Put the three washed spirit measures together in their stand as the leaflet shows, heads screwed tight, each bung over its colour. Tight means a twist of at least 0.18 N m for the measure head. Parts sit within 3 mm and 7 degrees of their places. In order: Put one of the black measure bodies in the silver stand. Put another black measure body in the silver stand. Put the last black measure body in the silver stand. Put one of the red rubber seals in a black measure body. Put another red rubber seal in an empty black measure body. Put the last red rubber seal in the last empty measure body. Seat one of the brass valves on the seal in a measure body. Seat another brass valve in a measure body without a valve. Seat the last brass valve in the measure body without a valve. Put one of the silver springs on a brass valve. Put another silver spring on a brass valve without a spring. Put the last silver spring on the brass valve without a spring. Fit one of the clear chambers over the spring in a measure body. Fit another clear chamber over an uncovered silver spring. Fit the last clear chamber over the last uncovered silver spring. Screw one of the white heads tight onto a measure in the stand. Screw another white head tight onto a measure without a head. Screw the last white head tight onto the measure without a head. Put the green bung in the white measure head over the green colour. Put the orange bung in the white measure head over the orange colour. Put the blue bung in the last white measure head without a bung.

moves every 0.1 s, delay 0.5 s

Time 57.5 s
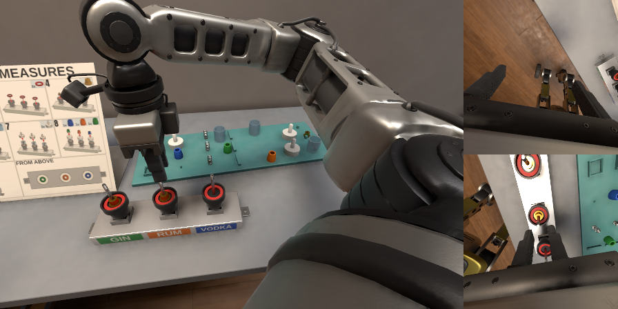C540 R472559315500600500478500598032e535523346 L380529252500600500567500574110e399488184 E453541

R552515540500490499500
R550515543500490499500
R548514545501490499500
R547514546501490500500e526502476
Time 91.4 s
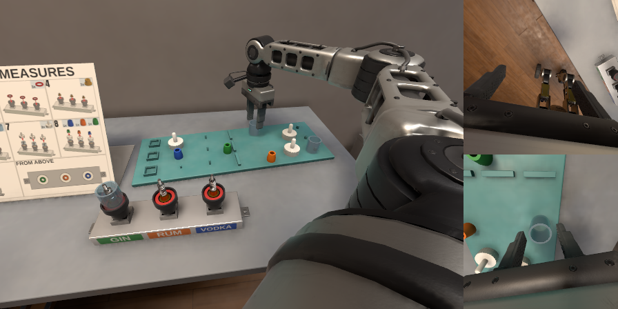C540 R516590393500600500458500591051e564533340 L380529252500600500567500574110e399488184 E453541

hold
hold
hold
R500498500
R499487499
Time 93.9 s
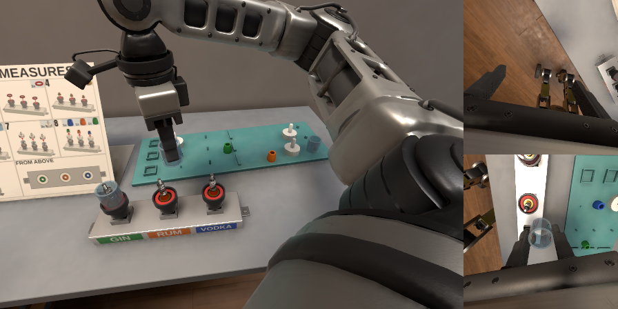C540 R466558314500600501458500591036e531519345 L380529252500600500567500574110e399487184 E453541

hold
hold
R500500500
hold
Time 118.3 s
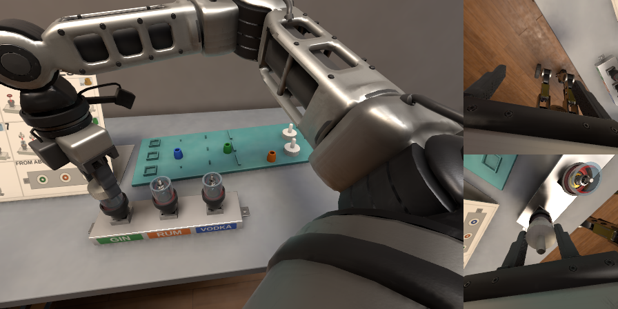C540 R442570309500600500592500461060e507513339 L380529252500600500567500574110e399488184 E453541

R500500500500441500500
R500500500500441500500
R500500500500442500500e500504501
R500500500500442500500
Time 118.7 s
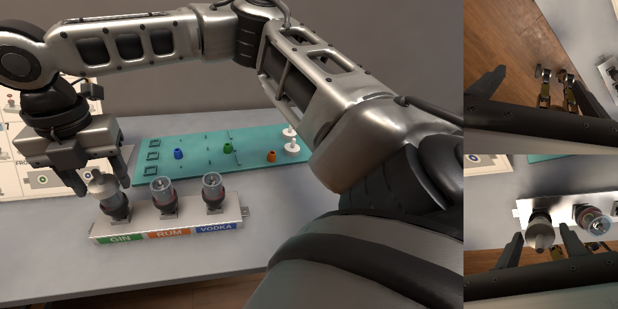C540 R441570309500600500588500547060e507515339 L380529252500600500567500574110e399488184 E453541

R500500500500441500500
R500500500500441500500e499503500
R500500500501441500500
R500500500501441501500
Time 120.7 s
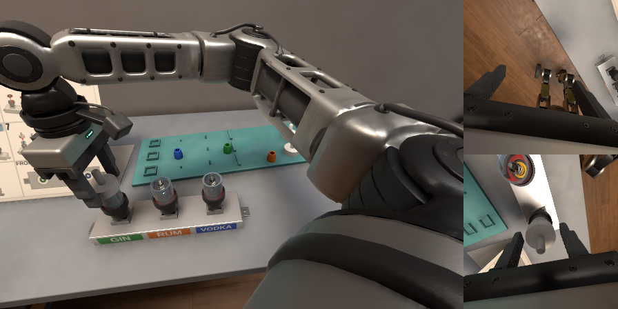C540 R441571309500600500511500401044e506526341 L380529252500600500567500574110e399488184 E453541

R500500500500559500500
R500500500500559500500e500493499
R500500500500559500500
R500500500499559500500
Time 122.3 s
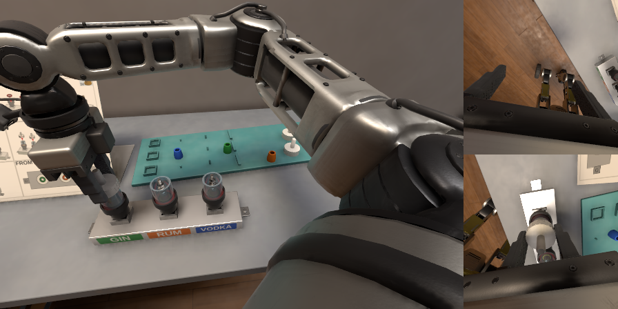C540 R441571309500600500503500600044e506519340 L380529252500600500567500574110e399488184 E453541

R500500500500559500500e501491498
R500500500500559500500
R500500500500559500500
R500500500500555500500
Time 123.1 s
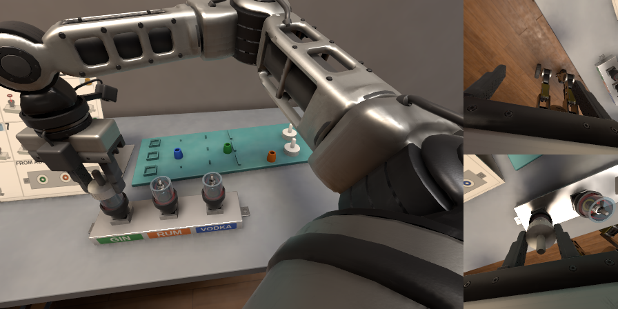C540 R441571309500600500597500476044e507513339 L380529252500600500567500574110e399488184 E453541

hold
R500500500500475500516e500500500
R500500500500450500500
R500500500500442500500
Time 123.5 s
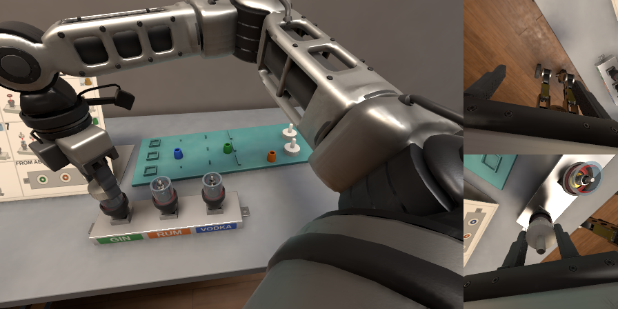C540 R441571309500600500585500447044e507513339 L380529252500600500567500574110e399488184 E453541

R500500500500441500500e501506502
R500500500500441500500
R500500500500441500500
R500500500500441500500e500504501
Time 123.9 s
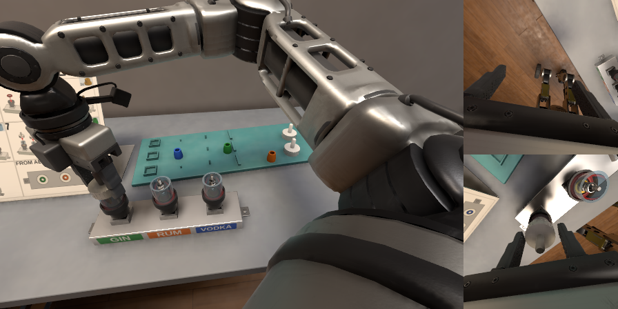C540 R441571309500600500598500482060e507514339 L380529252500600500567500574110e399488184 E453541

R500500500500441500500
R500500500500442500500
R500500500500442500500
R500500501500441500500e500505501
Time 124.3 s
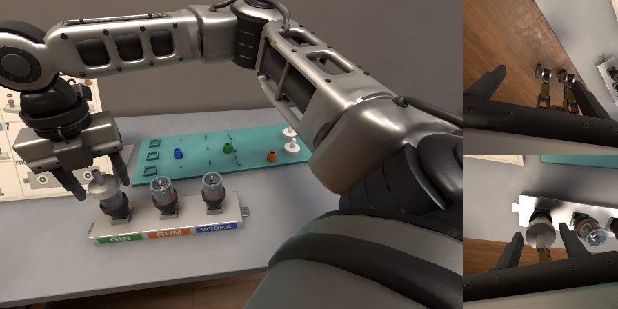C540 R441571309500600500575500566060e507517340 L380529252500600500567500574110e399488184 E453541

R500500500500441500500
R500500500501441500500
R500500500501441500500e499502500
R500500500500442500500
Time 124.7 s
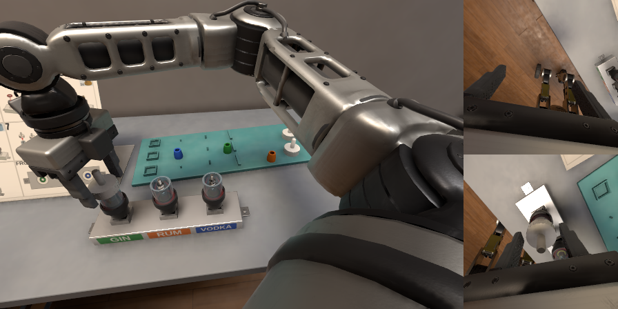C540 R441571309500600500496500600060e506519340 L380529252500600500567500574110e399488184 E453541

R500500500500442500500
R500501500500441500500e501504501
R500500500500441500500
R500500500500441500500
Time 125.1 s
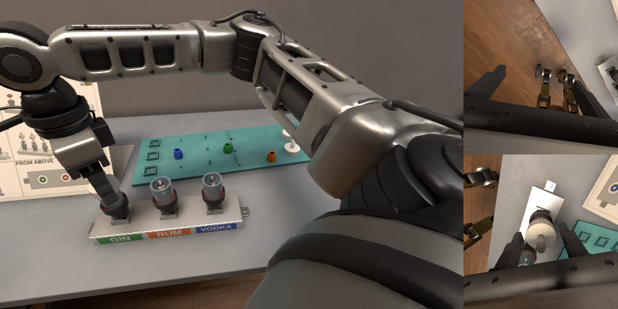C540 R441571309500600500419500559060e506521340 L380529252500600500567500574110e399488184 E453541

R500500500500445500476
R500500500500466500500e500500500
R500500500500493500500
R500500500500524500500
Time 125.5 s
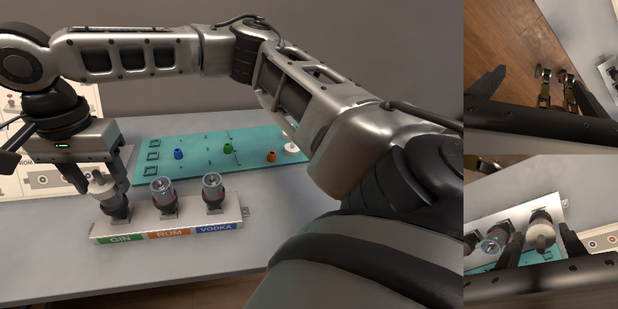C540 R441571309500600500403500474060e506523340 L380529252500600500567500574110e399488184 E453541

R500500500500547500500
R500500500500557500500e502494500
R500500500500559500500
R500500500500559500500
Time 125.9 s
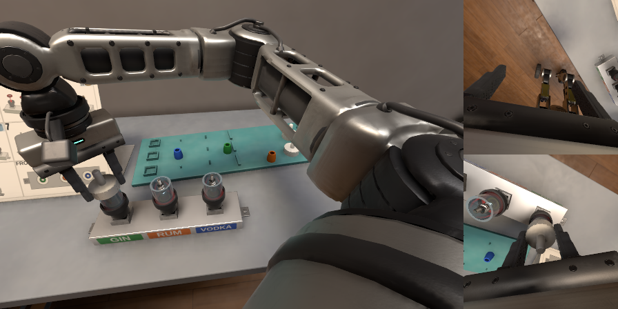C540 R441571309500600500428500431044e506524340 L380529252500600500567500574110e399488184 E453541

R500500500500559500500
R500500500500559500500e500494499
R500500500500559500500
R500500500500558500500
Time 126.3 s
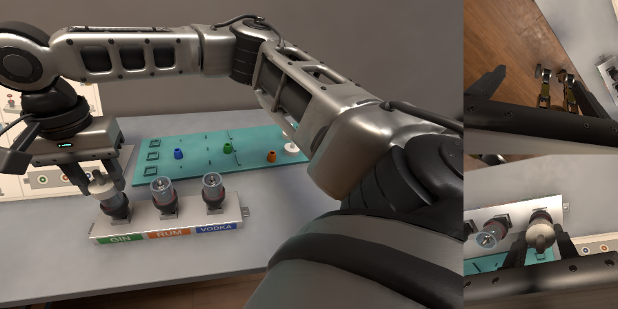C540 R441571309500600500400500503043e506522340 L380529252500600500567500574110e399488184 E453541

R500500500500558500500e500494499
R501500500500559500500
R501500500500559500500
R500500500499559500500e501494499
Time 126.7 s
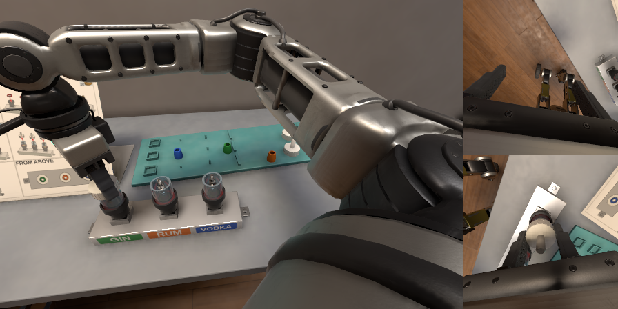C540 R441571309500600500449500586043e506520340 L380529252500600500567500574110e399488184 E453541

R500500500499559499500
R500500500500559499500
R501500499500559500500e499493498
R501500499500559500500
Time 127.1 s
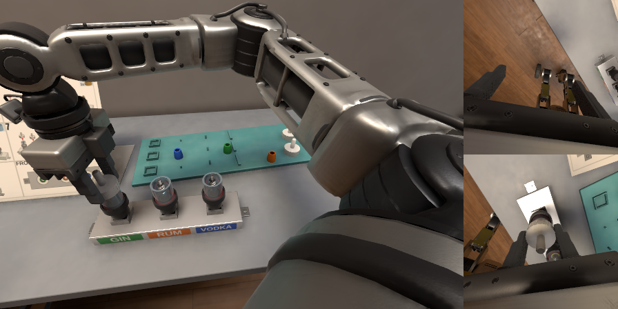C540 R441571309499600500525500597043e507519340 L380529252500600500567500574110e399488184 E453541

R501500500499559500500
R500500500500493500500e500500500
hold
hold
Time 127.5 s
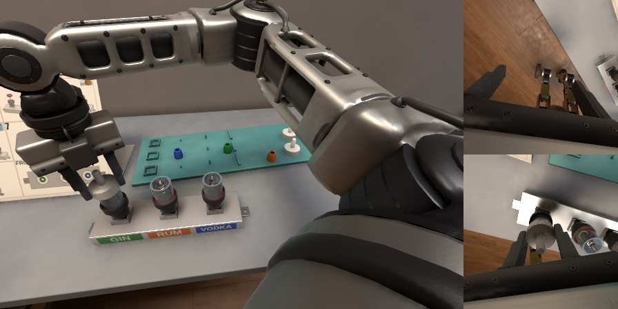C540 R441571309500600501591500542043e507516339 L380529252500600500567500574110e399488184 E453541

hold
hold
R500500500500510500500
R500500500500519500500
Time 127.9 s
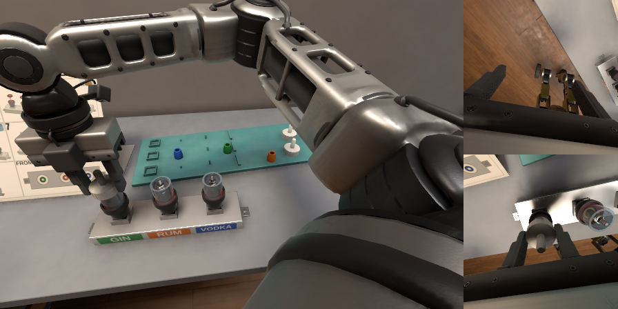C540 R441571309500600501597500525044e507515339 L380529252500600500567500574110e399488184 E453541

R500500500500514500500
hold
hold
R500500500500503500516
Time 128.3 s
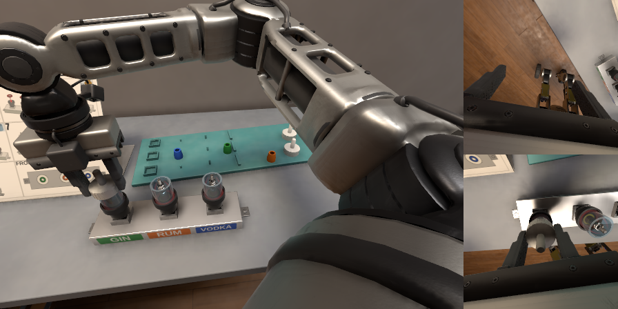C540 R441571309500600501598500521044e507515339 L380529252500600500567500574110e399488184 E453541

hold
hold
hold
R500498500
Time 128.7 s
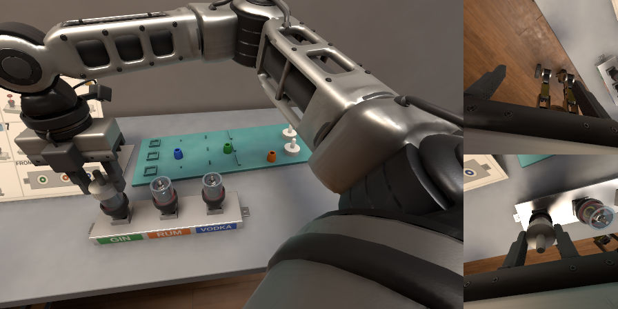C540 R441571309500600501599500511044e507515339 L380529252500600500567500574110e399488184 E453541

R500488500
R500474500
R504460500500497500500
R511453502500492500500
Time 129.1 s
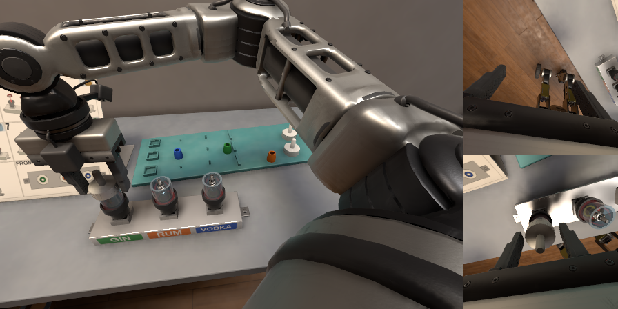C540 R441571309500600501600500509060e507515339 L380529252500600500567500574110e399488184 E453541

R526464507500484500500
R542482511500477500500e539497510
R552499514500474500500e550508513
R556509517500473499500e556516512
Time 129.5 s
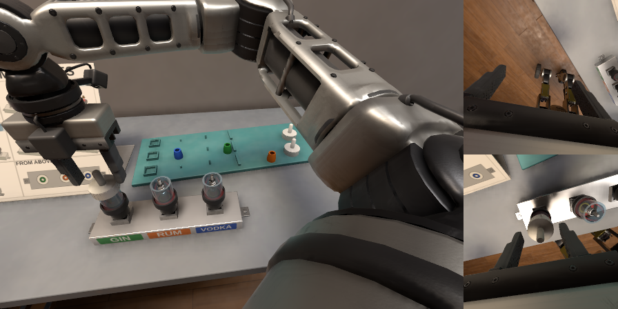C540 R442560309500600501599500510060e508510338 L380529252500600500567500574110e399488184 E453541

R557514521500473499500e560519507
R556515524500473499500
R555516527500473499500
R553516530500473499500
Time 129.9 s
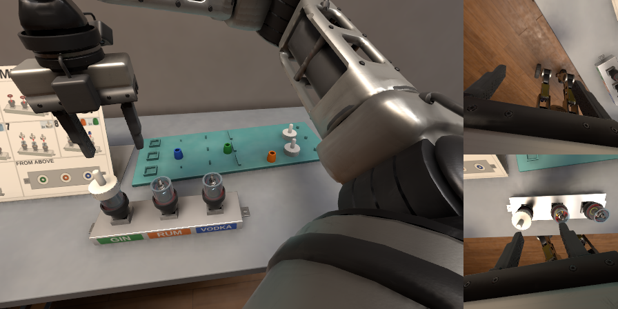C540 R458551313498600501592501540060e524509342 L380529252500600500567500574110e399488184 E453541

R551516533500473499500
R550515535500474499500
R549515536501474499500
R549516537501473499500
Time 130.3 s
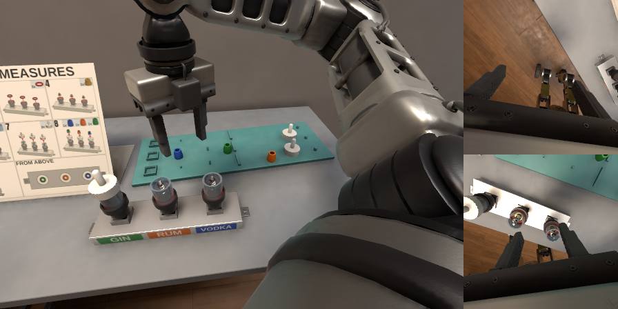C540 R483557324498600500568501574060e551519343 L380529252500600500567500574110e399488184 E453541

R549516537501473499500
R549515537501473499500
R549515537501473499500e523509476
R548517537500474499500e518509479
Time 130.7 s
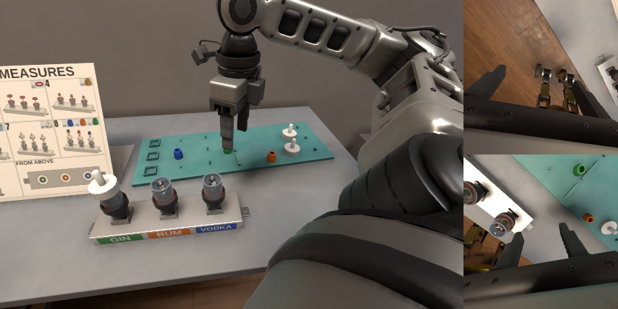C540 R507564341499600500528500596060e574528334 L380529252500600500567500574110e399488184 E453541

R544522534500474499500e513508484
R537528528501474499500
R524530518501478499500
R511526508501483499500
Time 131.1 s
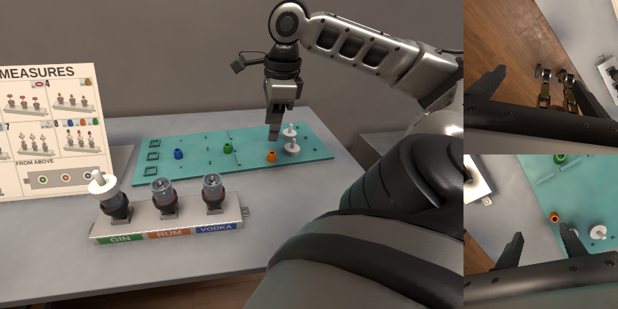C540 R529570357499600500488500599060e588533322 L380529252500600500567500574110e399488184 E453541

R503516502501490499500
hold
hold
hold
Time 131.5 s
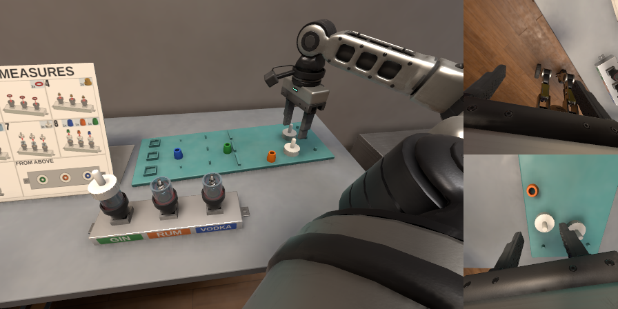C540 R542582366500600499454501589060e593535317 L380529252500600500567500574110e399488184 E453541

R500513502
R500526503
R499529502
R499524500
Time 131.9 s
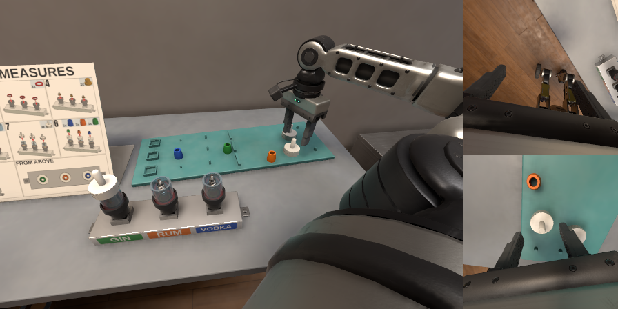C540 R542584367500600500449500586060e593535316 L380529252500600500567500574110e399488184 E453541

R500514500
hold
R500500500
hold
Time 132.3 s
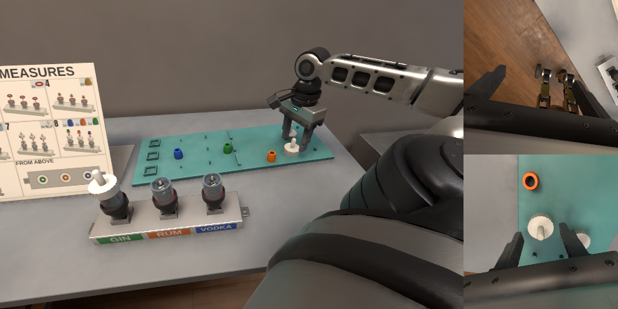C540 R542594367500600500449500586060e593535317 L380529252500600500567500574110e399488184 E453541

R500500500500500500479
hold
hold
hold
R500498500
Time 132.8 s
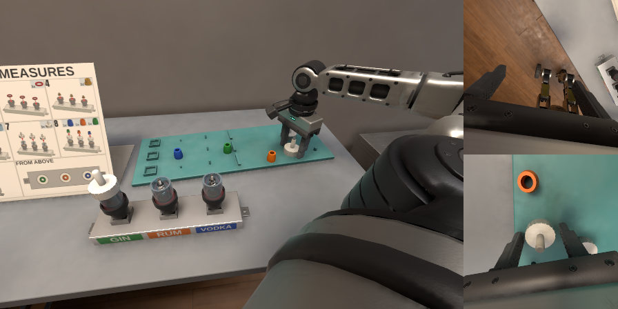C540 R542597367500600500449500586060e593534317 L380529252500600500567500574110e399488184 E453541

R500488500500497500500
R497475498500492501500
R489463492500479500500
R479456485500466500500e494501507
R467462476500460500500e490501512
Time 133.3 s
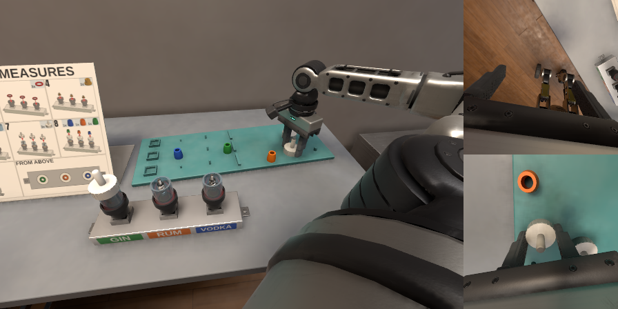C540 R542597367500600500449500586044e593534317 L380529252500600500567500574110e399488184 E453541

R458473469500458500500
R453481466500458499500
R452484465499458499500
R451484465499458500500
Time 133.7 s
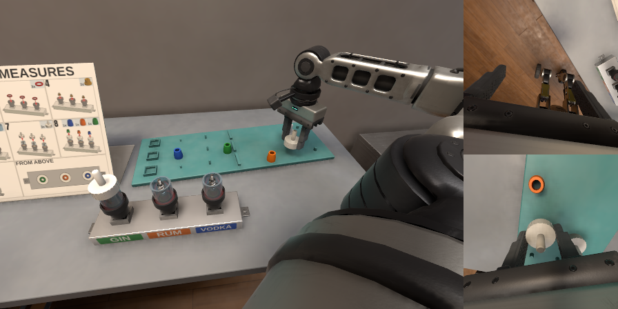C540 R537582364500600500425499566044e592535318 L380529252500600500567500574110e399488184 E453541

R451484465499458501500
R452484465499458501500
R452484466500458500500e455482525
R451484466500458500500
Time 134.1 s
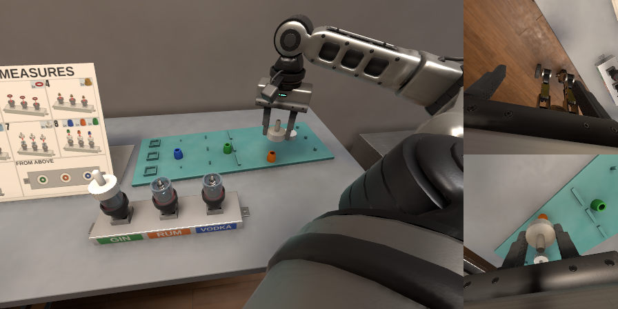C540 R520572352500600501401500516044e584532327 L380529252500600500567500574110e399488184 E453541

R451484465499458500500
R452485465499458500500
R453486466500458501500
R458495470500458501500e449489503
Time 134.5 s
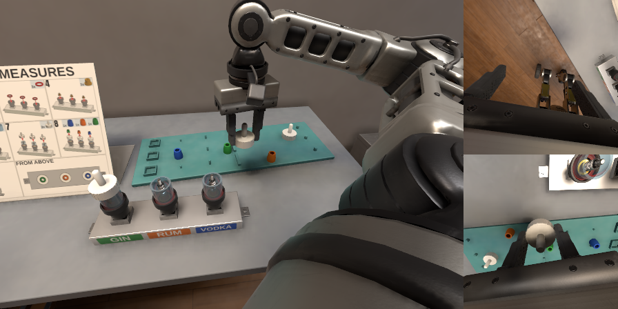C540 R499565336500600500412500453044e566526338 L380529252500600500567500574110e399488184 E453541

R466506476499460500500e458496500
R479516486499470500500e476506501
R492522494500480501500e491510501
R498515499500490501500
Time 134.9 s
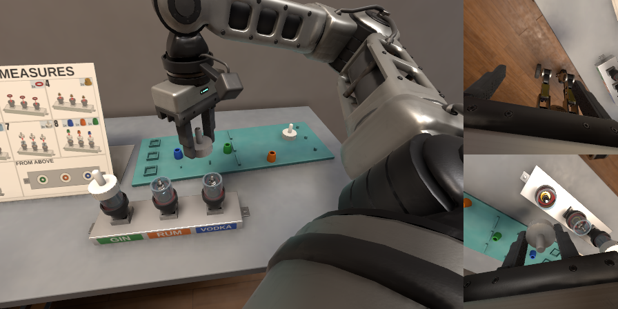C540 R478558321501600501459501409044e540518345 L380529252500600500567500574110e399488184 E453541

hold
R500500500
hold
hold
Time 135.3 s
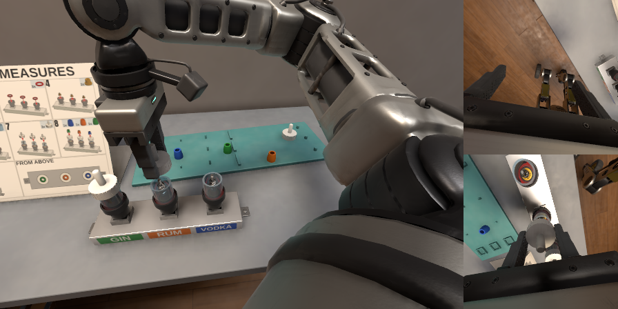C540 R465562312501600500510500401044e528519345 L380529252500600500567500574110e399488184 E453541

R500503501
R500506501
R500508501
R500509500
R500509500
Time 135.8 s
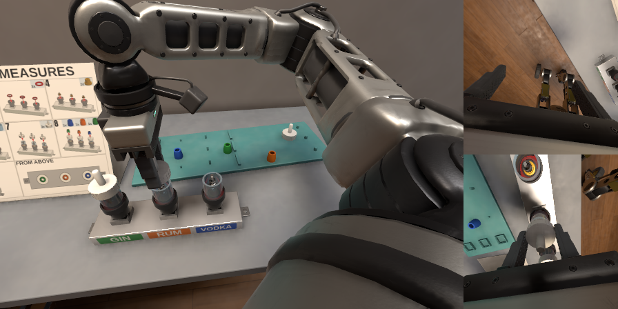C540 R465564312500600500516500401044e528520345 L380529252500600500567500574110e399488184 E453541

R500507500500504500500
R500504500500525500500
R500501500500547500500
R500501500500557500500e501493499
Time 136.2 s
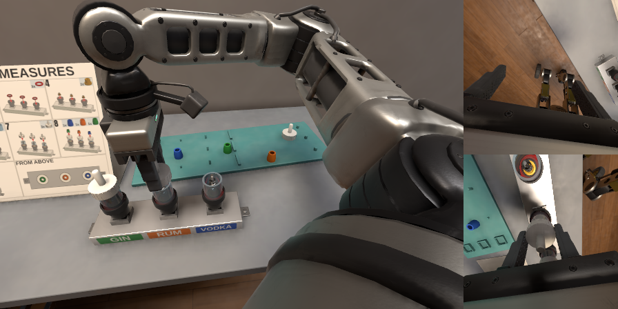C540 R465567312500600500516500401044e528521345 L380529252500600500567500574110e399488184 E453541

R500501500500558500500
R500501500500558500500
R500501500500559500500
R500501500500559500500e501493499
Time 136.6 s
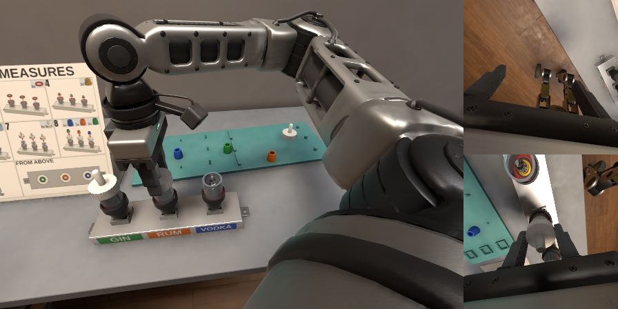C540 R465569312500600500489500401044e528522345 L380529252500600500567500574110e399488184 E453541

R500501500500559500500
R500501500500559500500
R500501500500559500500e501494499
R500501500500559501500
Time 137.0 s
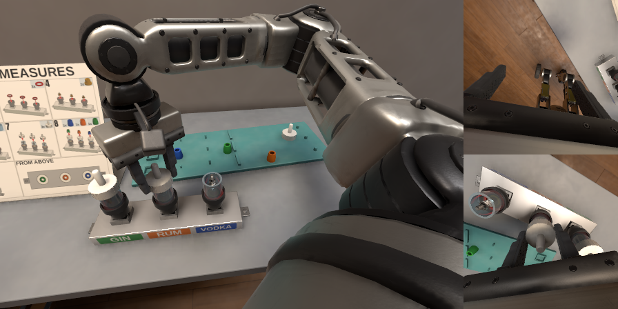C540 R465569312500600500411500455044e529520345 L380529252500600500567500574110e399488184 E453541

R500501500500559501500
R500501500500559500500e501494499
R500501500500559500500
R500501500500559500500
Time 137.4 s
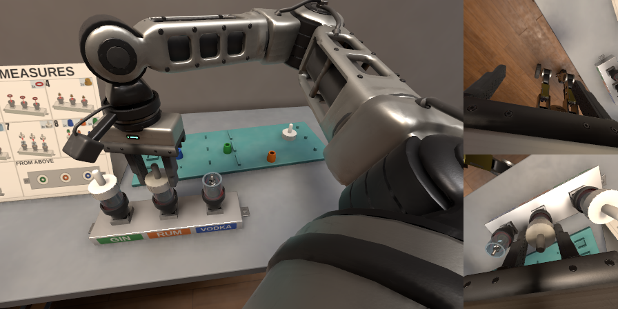C540 R465570312500600500405500532044e529517345 L380529252500600500567500574110e399488184 E453541

R500501500500559501500e503494499
R500501500500559501500
R500501500500558500500
R500501500500558500500e500493498
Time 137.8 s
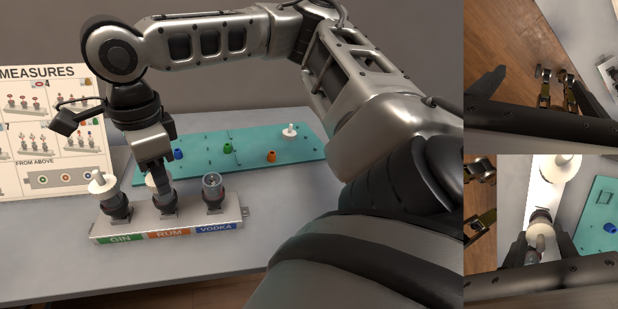C540 R465570312500600500466500594044e529515344 L380529252500600500567500574110e399488184 E453541

R500501500500559500500
R500501500500559500500
R500501501500559500500e501493498
R500501501500559500500
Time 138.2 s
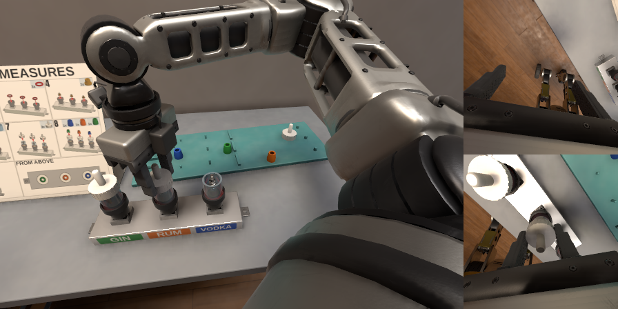C540 R465570312500600500552500585044e530512344 L380529252500600500567500574110e399488184 E453541

R500501500500555500500
R500501500500534500500
R500501500500512500500
hold
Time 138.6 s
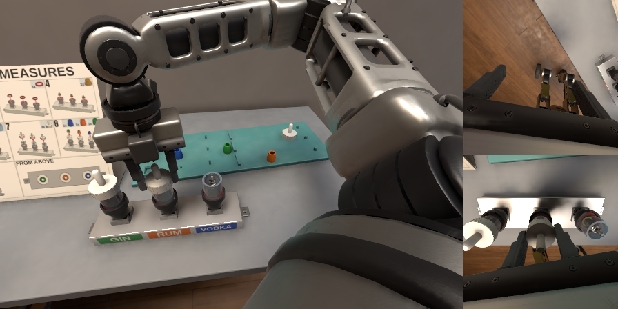C540 R465570312500600500600500502044e530509343 L380529252500600500567500574110e399488184 E453541

hold
R500501500500474500516e500500500
R500501500500449500500
R500501500500441500500
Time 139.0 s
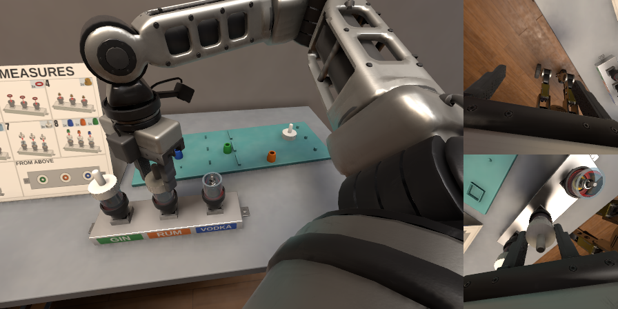C540 R465570312500600500587500451044e530508342 L380529252500600500567500574110e399488184 E453541

R500500501501442500500e500506502
R500500501501442500500
R500499500500441500500
R501500500500441500500e499506501
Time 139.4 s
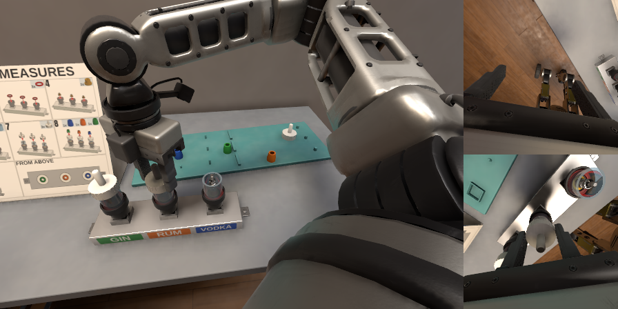C540 R465570312500600500597500475060e530509342 L380529252500600500567500574110e399488184 E453541

R500500500500441500500
R500500500500441500500
R500500500500441500500e499505501 L500500500
R500500500501441500500
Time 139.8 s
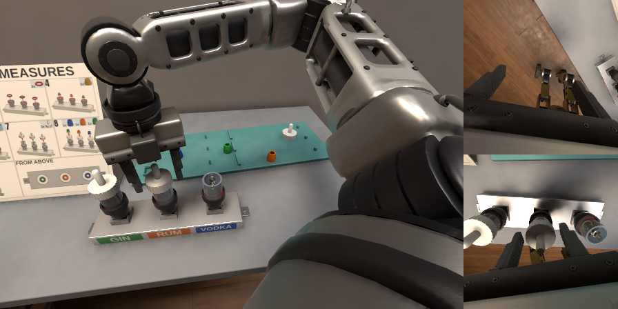C540 R465570312500600500580500560060e530512343 L380529252500600500567500574110e399488184 E453541

R500500500501441500500
R500500500500442499500e498505501
R500500500500442499500
R500500500500441500500e500504501
